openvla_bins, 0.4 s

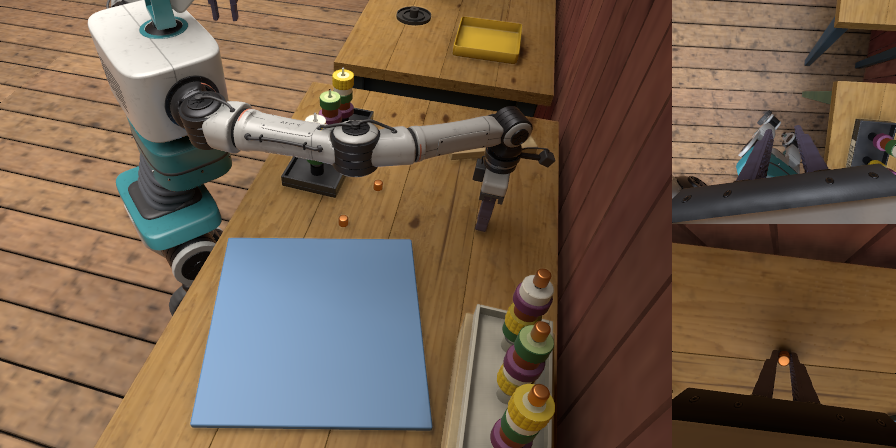R 330 -7 1171, 0 68 73, -32 69 -64, 21. L -292 -553 1376, 1 68 74, 100 6 -7, 40. Base. Camera 870, 0 -68 -73

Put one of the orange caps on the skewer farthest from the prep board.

114 88 108 128 126 125 1 128 128 128 128 128 128 80 128 128 128
